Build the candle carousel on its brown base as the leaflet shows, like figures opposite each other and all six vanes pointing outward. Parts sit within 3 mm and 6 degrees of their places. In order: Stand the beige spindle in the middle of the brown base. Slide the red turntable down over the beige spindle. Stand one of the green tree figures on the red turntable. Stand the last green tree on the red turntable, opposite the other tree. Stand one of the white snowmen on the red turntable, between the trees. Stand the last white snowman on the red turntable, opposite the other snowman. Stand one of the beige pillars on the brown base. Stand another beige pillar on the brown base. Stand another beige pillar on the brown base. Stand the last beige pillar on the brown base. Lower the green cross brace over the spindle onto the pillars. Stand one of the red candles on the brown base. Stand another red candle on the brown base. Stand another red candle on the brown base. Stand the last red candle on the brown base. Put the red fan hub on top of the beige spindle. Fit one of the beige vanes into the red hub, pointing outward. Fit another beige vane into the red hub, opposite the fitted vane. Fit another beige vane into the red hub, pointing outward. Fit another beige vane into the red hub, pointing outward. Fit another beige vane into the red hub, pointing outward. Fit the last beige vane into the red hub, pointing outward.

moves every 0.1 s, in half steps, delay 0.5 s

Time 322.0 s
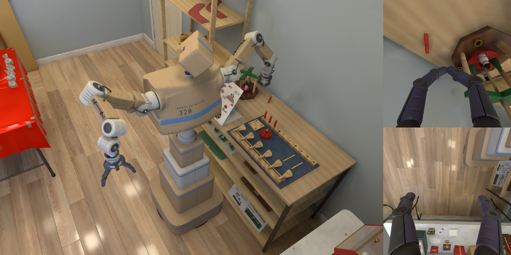C546 R420767429500600500586500551126t500426646i500574647e398686478 L640816672510592537403501525000t500507646i500494646e598708644

L541574463522518494500t500513501
L543582461522518492500t500507500
L537576465520516492500i500497500
L527562471516514494500
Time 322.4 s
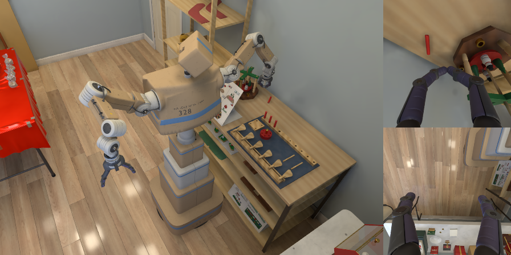C546 R420767429500600500586500551126t500426646i500574647e398686478 L642818670512591540404501527000t500508645i500493646e600709643

L516540484510508496500
L508518494504504498500t500499500
L502506498502502498500
L500502498
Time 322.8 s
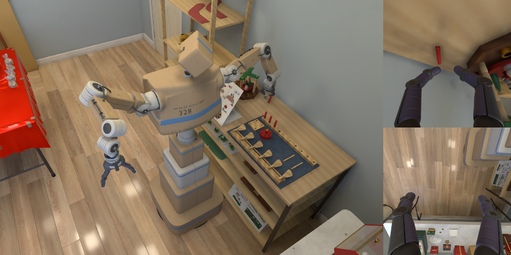C546 R420767429500600500586500551126t500426646i500574647e398686478 L650834663521584550408501538027t500522646i500479647e612722637

hold
hold
hold
hold
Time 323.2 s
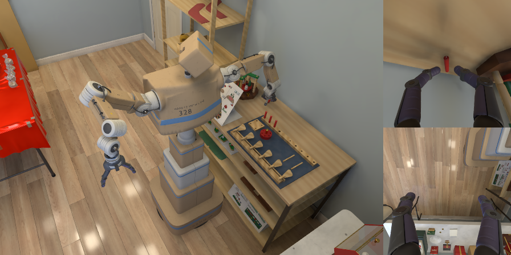C546 R420767429500600500586500551126t500426646i500574647e398686478 L654842660526580554410500543027t500522646i500479647e619732630

hold
L498502504t500498500i500504499
L500506508t500494498i500511497
L504510514t500497500i500505499
L506514520t500493498i500510497
L506520522t500502501i500495501
L506520522i500495502
